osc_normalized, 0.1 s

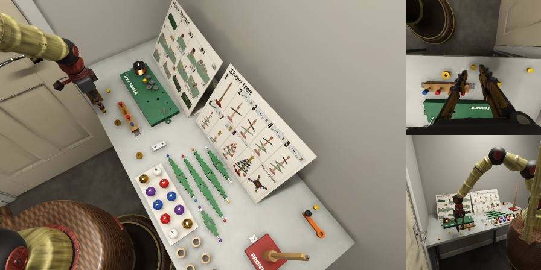R 424 437 67, 1 0 -100, 11 99 0, 32. Base. Camera 350 -272 877, 32 33 -89, 73 -69 1

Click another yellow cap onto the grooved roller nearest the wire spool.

[0.001, 0.002, -0.006, -0.001, -0.004, 0.001, 0.52, 0.000, 0.000, 0.000]
